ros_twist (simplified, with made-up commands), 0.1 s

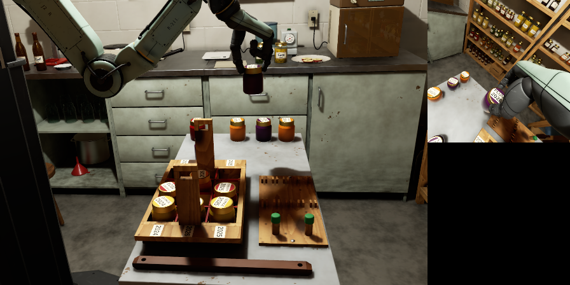R 589 304 303, -7 12 -99, 84 55 1, 28, tips 20 24 149, 20 86 150, 8 54 76, -13 52 67. Base. Camera 952 -715 531, -40 83 -38, 91 42 -5

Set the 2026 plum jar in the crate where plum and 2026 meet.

twist: {linear: {x: -0.093, y: -0.217, z: -0.001}, angular: {x: 0.00, y: 0.00, z: 0.00}}
gripper: {position: 0.012}
thumb: {thumb_x: 0.004, thumb_y: -0.011, thumb_z: 0.000}
index: {index_x: -0.001, index_y: 0.010, index_z: 0.000}
middle: {middle_x: 0.000, middle_y: 0.000, middle_z: 0.000}
ring: {ring_x: 0.000, ring_y: 0.000, ring_z: 0.000}
cmd_vel: {linear: {x: 0.000, y: 0.000}, angular: {z: 0.00}}
